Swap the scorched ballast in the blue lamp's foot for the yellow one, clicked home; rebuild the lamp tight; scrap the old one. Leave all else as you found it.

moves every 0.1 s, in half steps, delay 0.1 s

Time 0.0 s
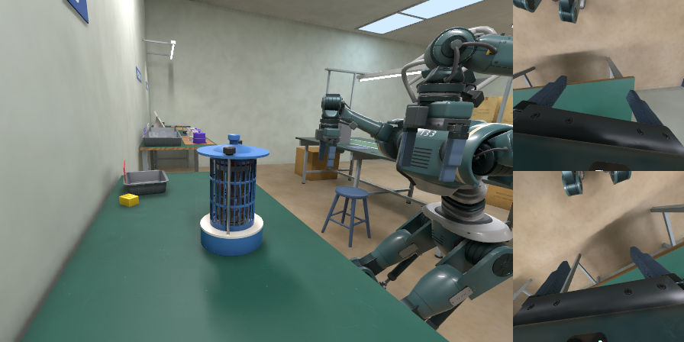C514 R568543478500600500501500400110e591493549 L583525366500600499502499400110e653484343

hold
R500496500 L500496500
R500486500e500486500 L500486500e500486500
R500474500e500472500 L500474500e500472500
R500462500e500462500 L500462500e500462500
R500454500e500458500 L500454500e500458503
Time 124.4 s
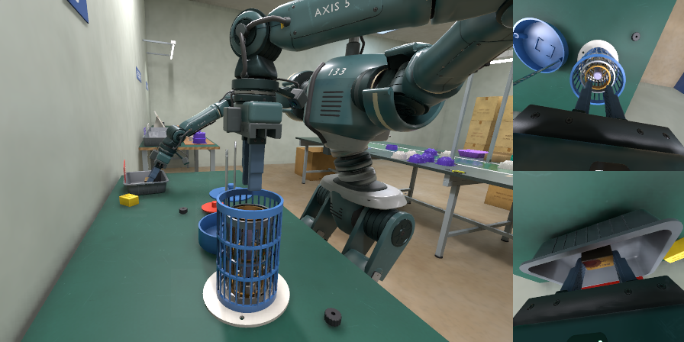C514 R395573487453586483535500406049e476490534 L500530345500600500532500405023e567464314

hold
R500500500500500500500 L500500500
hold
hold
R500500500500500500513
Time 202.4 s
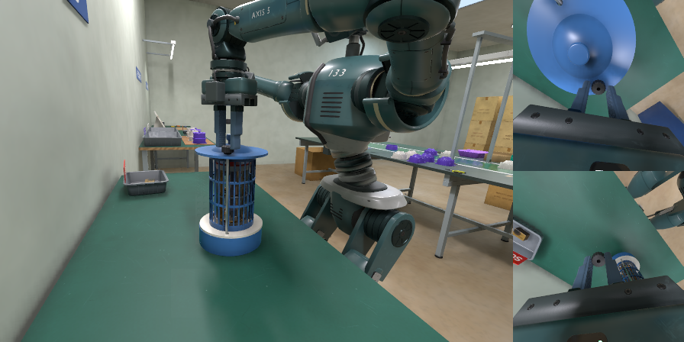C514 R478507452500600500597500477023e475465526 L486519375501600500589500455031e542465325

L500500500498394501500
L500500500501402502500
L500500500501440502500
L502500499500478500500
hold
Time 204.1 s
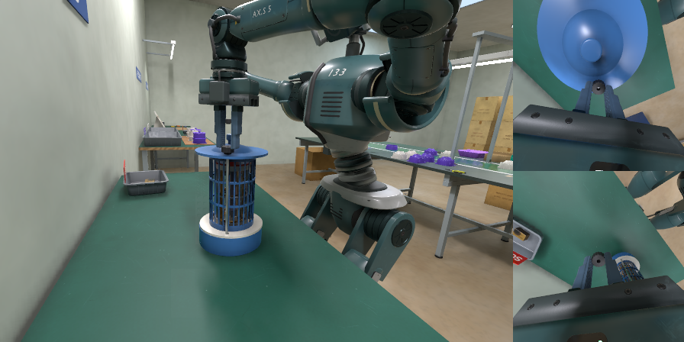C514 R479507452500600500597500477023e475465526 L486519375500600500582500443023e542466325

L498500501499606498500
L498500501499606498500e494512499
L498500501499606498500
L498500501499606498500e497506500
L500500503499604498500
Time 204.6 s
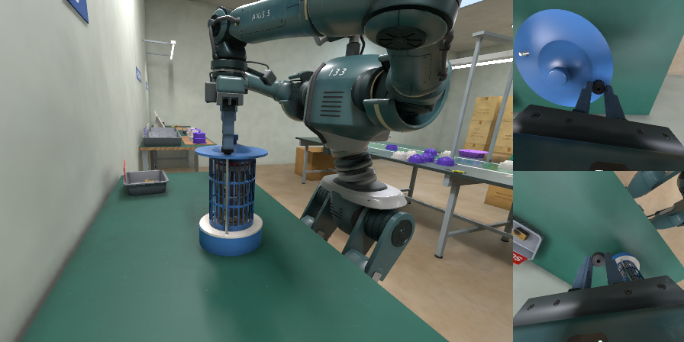C514 R479507452500600500597500477023e475465526 L486519375500600500498500400023e541469324

L500500503500604500500
L500500503500606500500e499510498
L500500503500606500500
L500500503499606498500
L500500503500604500500e497502503
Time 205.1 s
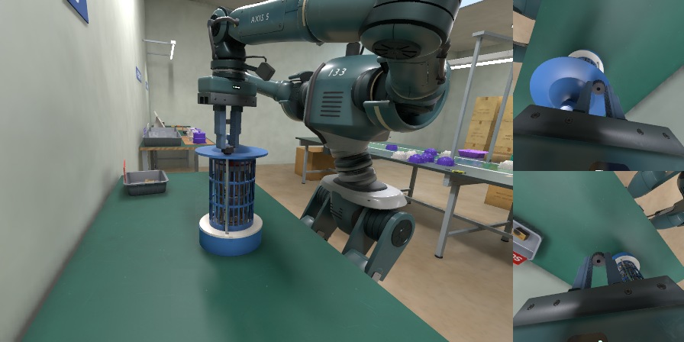C514 R479507452500600500597500477023e475465526 L486519375500600500416500446023e540472324

L500500503500604500500
L500500503500604500500
L501500502500606500500
L501500502500606500500e500508497
L500500503500604500500
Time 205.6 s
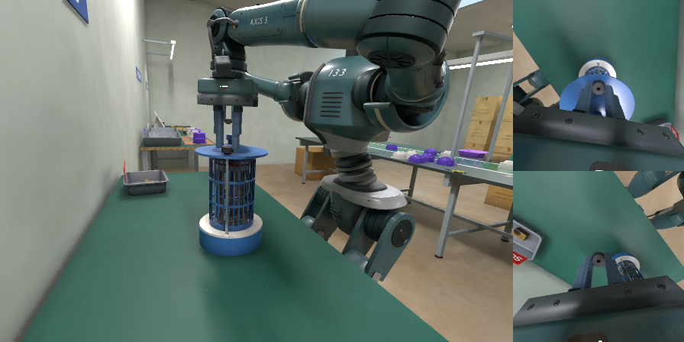C514 R478507452500600500597500477023e475465526 L486519375500600500408500540023e540474324

L500500503500604500500
L501500502500606500500e500504500
L501500502500606500500
L501500502500606500500
L501500502500604500500e498502501
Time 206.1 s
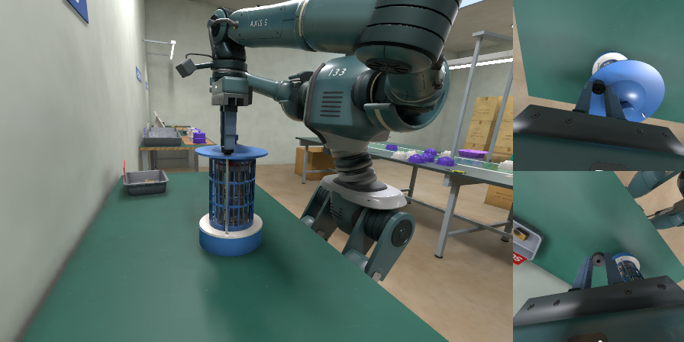C514 R478507452500600500597500477023e475465526 L486519375500600500483500599023e539476324

L501500502500604500500
L501500502499598498500
L501500502499562498500
L501500502500522500510
L501500502500504500508
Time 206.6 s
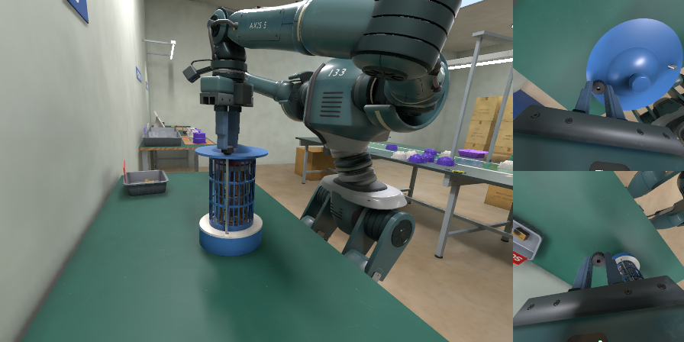C514 R478507452500600500597500477023e475465526 L486519375500600500555500583023e539477324

hold
hold
L499500498500492500500
L500500500500456500500
L500500500500418500500
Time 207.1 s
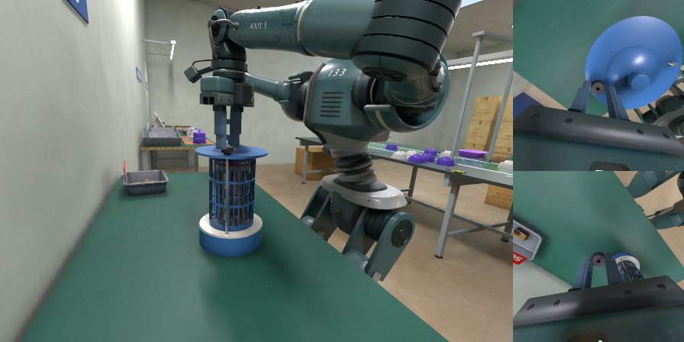C514 R479507452500600500597500477023e475465526 L486519375500600500550500586031e539477324

L500500500500400500500e501486502
L500500500500396500500
L500498500500396500500
L500500500500396500500
L500500500500394500500
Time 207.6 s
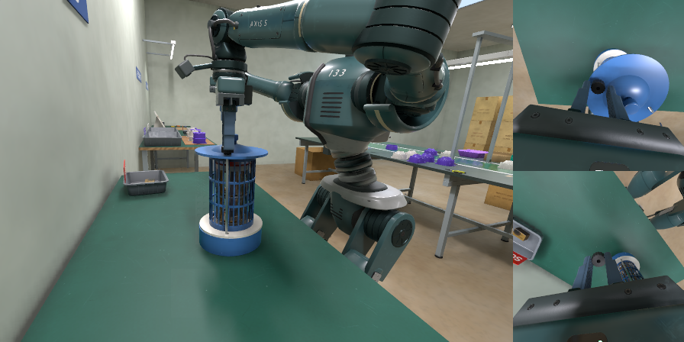C514 R479507452500600500597500477023e475465526 L486519375500600500460500592031e539475324

L500500500500394500500e503488500
L500500500500396500500
L500500500498396501500
L500500500500396500500
L500500500501396502500
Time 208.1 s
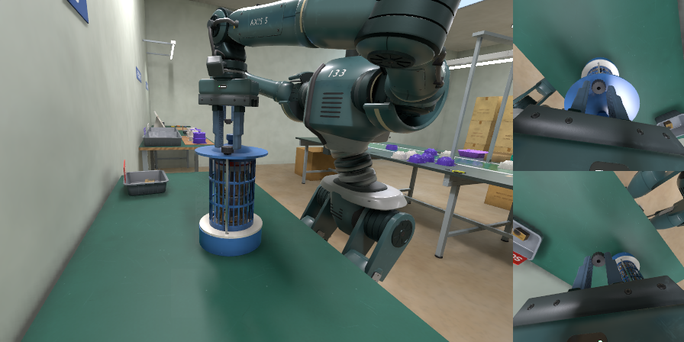C514 R479507452500600500597500477023e475465526 L486519375500600500402500517031e540473324

L499500498500396500500e503486500
L500500500500394500500
L501500502500394500500
L500500500500396500500
L500500500500396500500e503488500
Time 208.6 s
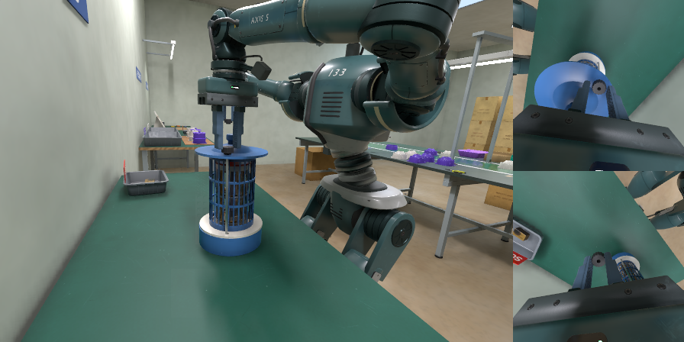C514 R479507452500600500597500477023e475465526 L486519375500600500431500428031e540471324

L500500500500396500500
L500500500500396500500
L500500500500396500500
L500500500500396500500e504484502
L500500500500394500500
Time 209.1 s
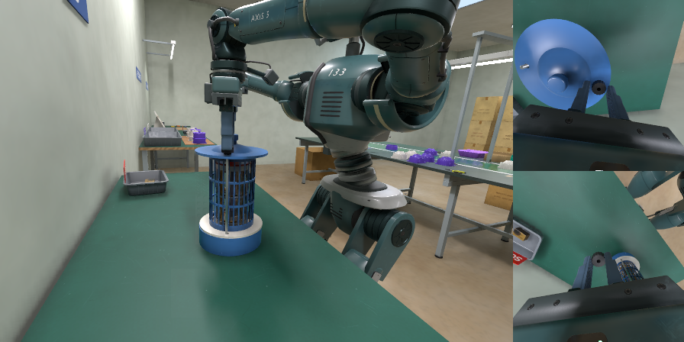C514 R479507452500600500597500477023e475465526 L486519375500600500521500402031e541468325

L500500500500394500500
L500500500500396500500
L500500500498394501500
L500500500498396501500e504484502
L500500500500394500500
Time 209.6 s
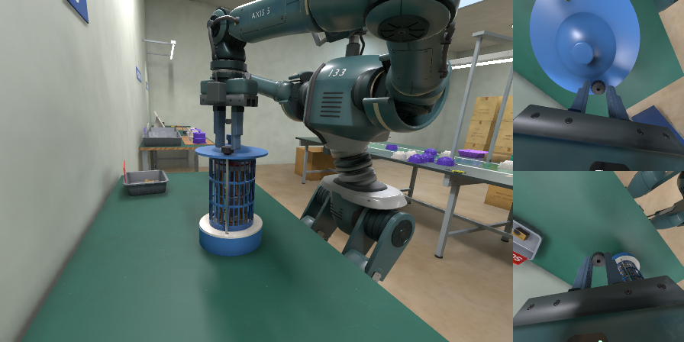C514 R479507452500600500597500477023e475465526 L486519375500600500593500463031e541465325

L500500500501402502500
L500500500501438502500
L500500500500478500500
L500500500
L500500500500500500469
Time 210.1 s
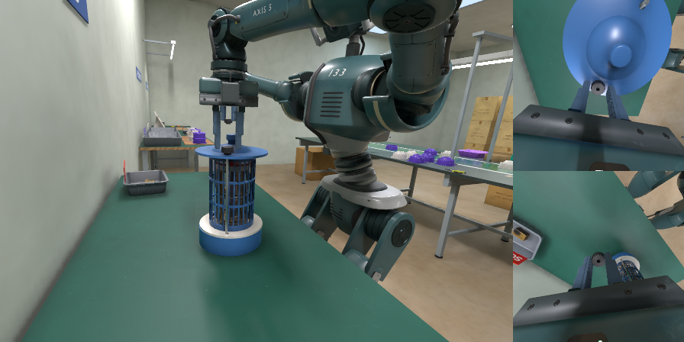C514 R479507452500600500597500477023e475465526 L486519375500600500598500520031e542464325

hold
hold
hold
hold
hold
L502500499500544500500
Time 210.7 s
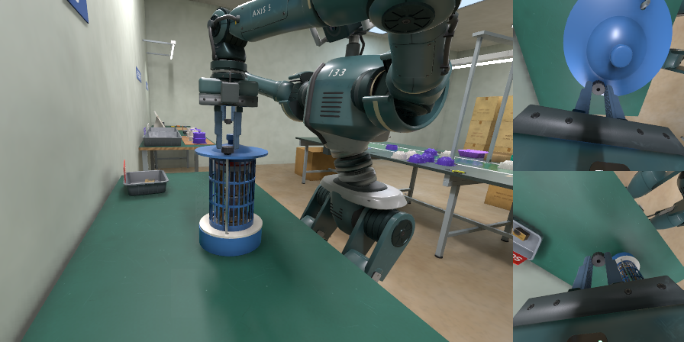C514 R478507452500600500597500477023e475465526 L486519375500600500598500520023e542464325

L502500499500588500500e499506498
L500500500500604500500
L500500500500604500500
L500500500500606500500
L500500500500604500500e497508500
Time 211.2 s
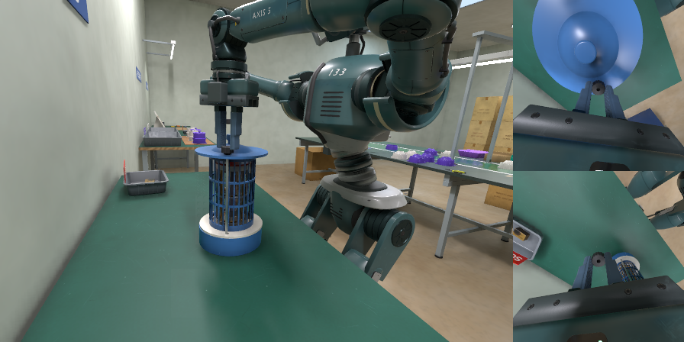C514 R479507452500600500597500477023e475465526 L486519375500600500576500435023e541467324

L500500500500604500500
L500500500500604500500
L498500501500604500500e497504503
L498500501500604500500
L498500501500606500500
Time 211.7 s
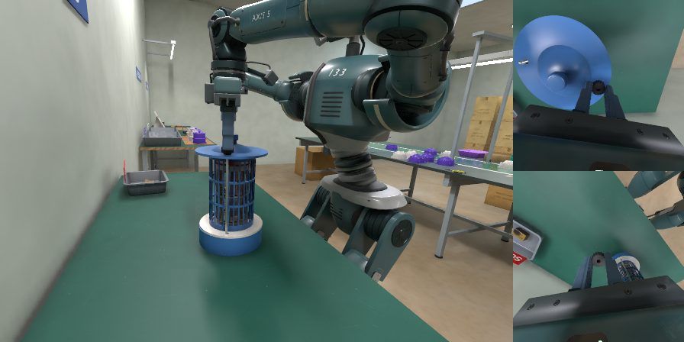C514 R479507452500600500597500477023e475465526 L486519375500600500488500401023e541469324

L498500501500606500500
L498500501500604500500e496506501
L500500503500604500500
L500500503498606501500
L500500503500606500500
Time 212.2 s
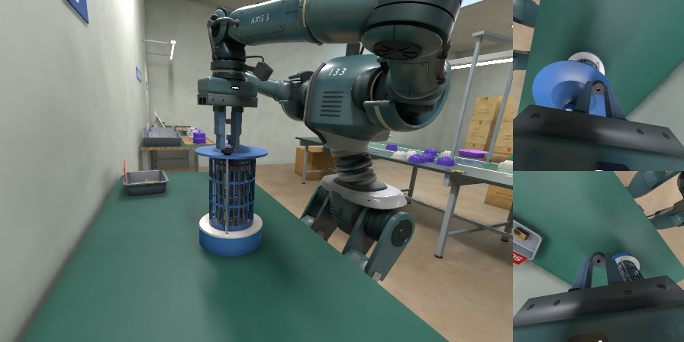C514 R479507452500600500597500477023e475465526 L486519375500600500411500455023e540472324

L500500503500604500500e497502503
L500500503500604500500
L500500503500604500500
L501500504500606500500
L501500504500606500500e497502503
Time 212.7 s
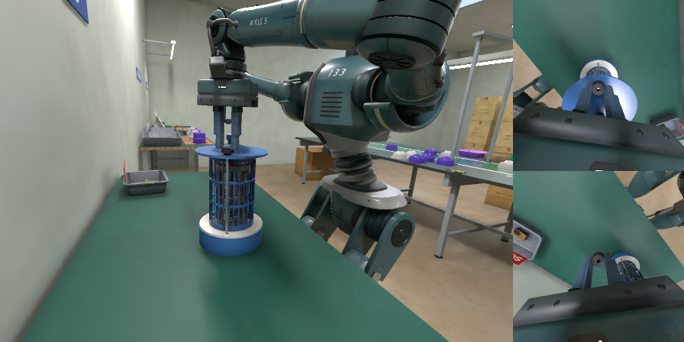C514 R478507452500600500597500477023e475465526 L486519375500600500413500549023e540474324

L501500504500604500500
L501500502500606500500
L501500502500606500500
L501498502500606500500e500502500
L503498503500606500500
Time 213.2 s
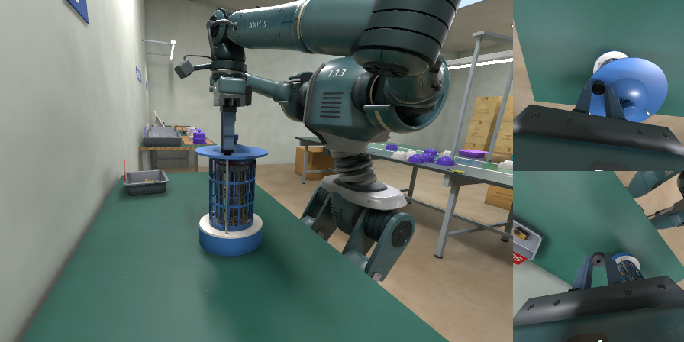C514 R478507452500600500597500477023e475465526 L486519375500600500493500600023e539476324

L501498502500604500500
L501498502502596499500
L501498502500562500500
L501498502500522500510
L500498500500504500508
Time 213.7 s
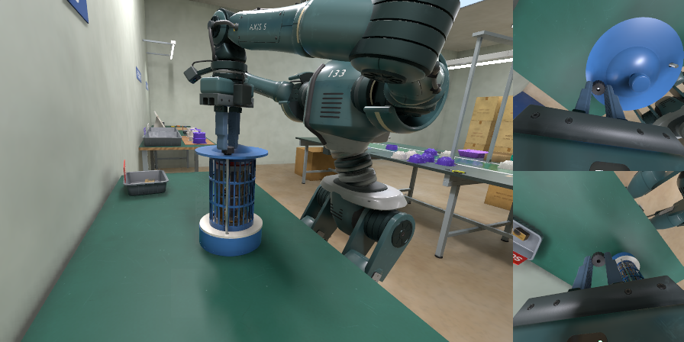C514 R478507452500600500597500477023e475465526 L486519375500600500556500583025e539478324

hold
hold
L500502500500492500500
L500502500500456500500e503494497
L500500500500416500500
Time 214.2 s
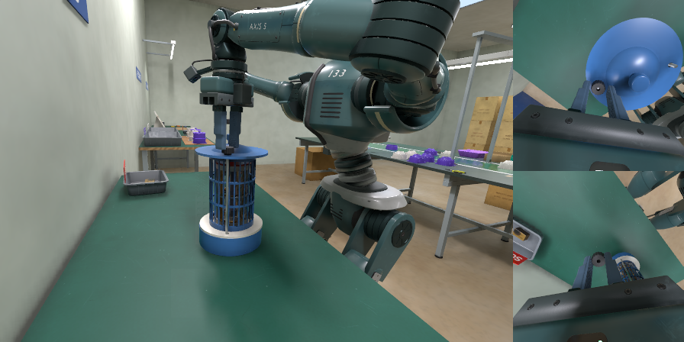C514 R479507452500600500597500477023e475465526 L486519375500600500544500590031e539477324

L500500500500398500500
L500500500500396500500e501488502
L500500500500396500500
L500500500501394502500
L500500500501394502500
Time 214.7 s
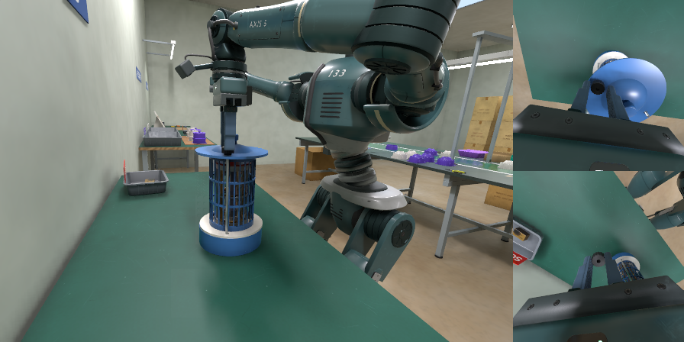C514 R479507452500600500597500477023e475465526 L486519375500600500451500587031e540475324

L500500500500396500500
L500500500500396500500e500486503
L500500500500396500500
L500500500500394500500
L500500500500394500500
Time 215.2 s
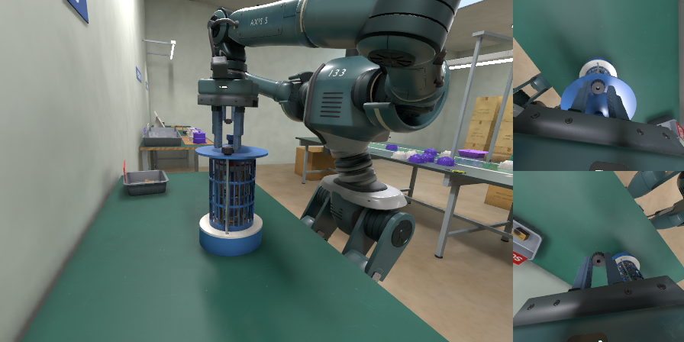C514 R479507452500600500597500477023e475465526 L486519375500600500400500508031e540473324

L500500500500396500500e503486500
L500500500500396500500
L500500500500394500500
L500500500501394502500
L500500500501396502500
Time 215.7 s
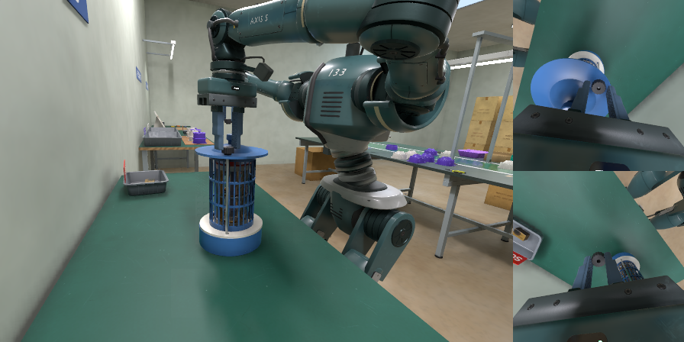C514 R479507452500600500597500477023e475465526 L486519375500600500438500421031e540471324

L500500500500396500500e503488500
L500500500500396500500
L500500500500404500500
L500500500500438500500
L500500500500476500500
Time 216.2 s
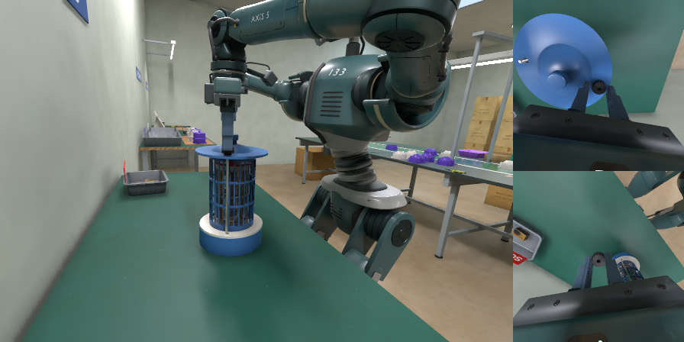C514 R479507452500600500597500477023e475465526 L486519375500600500518500402031e541469324

L501500502500496500500
L500500500500502500469
L500500500
L500500500500500500500
hold
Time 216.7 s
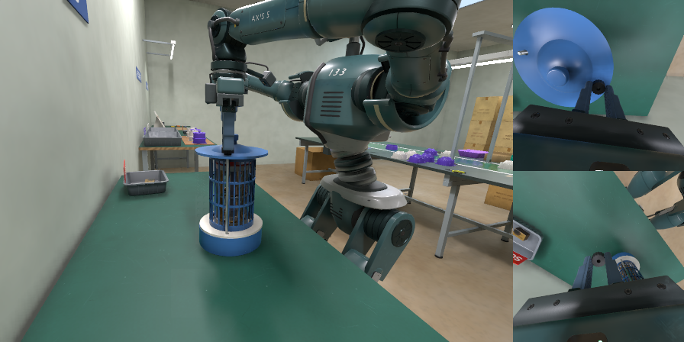C514 R479507452500600500597500477023e475465526 L486519375500600500520500402023e541469324

hold
hold
L500500503500544500500
L500500503500588500500e498502501
L500500503500602500500
L500500503500604500500
